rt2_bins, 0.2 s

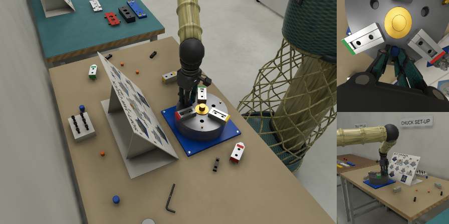R 676 213 107, 0 0 -100, 80 60 0, 20. Base. Camera 866 880 832, -11 -64 -76, -99 16 1

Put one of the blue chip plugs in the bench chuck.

0 128 128 128 128 128 128 176 128 128 128
